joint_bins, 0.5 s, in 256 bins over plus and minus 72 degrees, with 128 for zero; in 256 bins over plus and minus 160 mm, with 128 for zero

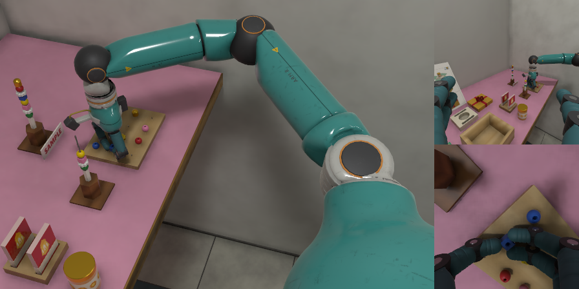R joints 122 76 -87 83 -77 87 -106, 596 -317 818, -1 0 -100, 75 -66 -1, 5, tips 0 -14 129, 12 10 131, -12 7 130. L joints 53 66 56 127 -68 78 -88, 399 274 1151, 61 -79 -7, -80 -60 -6, 126, tips 0 75 145, 12 -74 147, -12 -74 147. Torso joints 301. Base. Camera 162 346 1654, 20 -65 -73, -96 -29 0

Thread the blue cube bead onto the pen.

140 124 134 123 131 144 131 0 128 128 128 128 128 127 128 127 127 128 128 128 128 128 128 128 255 128 128 128 128 128 128 128 128 128 128 128 128 128
